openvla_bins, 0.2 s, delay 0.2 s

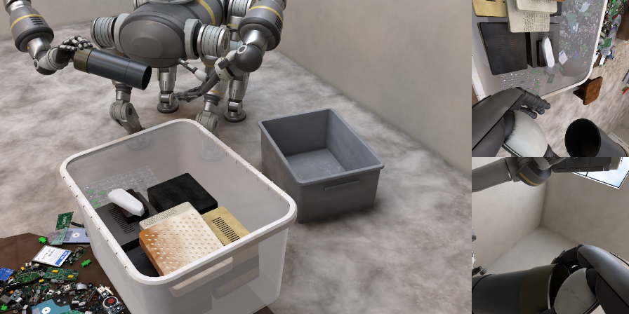R -414 -278 1462, 78 49 -40, 17 -76 -62, 62, tips 12 3 105, 17 77 105, 3 78 105, -10 78 102, -23 74 92. L -154 -212 1422, -96 -25 14, 17 -89 -43, 81, tips 13 10 103, 18 -89 104, 4 -90 105, -11 -90 102, -23 -87 86. Camera 1151, -3 -82 -57

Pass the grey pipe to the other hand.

127 128 128 128 128 127 150 128 128 128 128 128 128 128 128 128 128 128 128 128 128 128 128 128 128 128 128 128 255 128 128 128 128 128 128 128 128 128 128 128 128 128 128 128
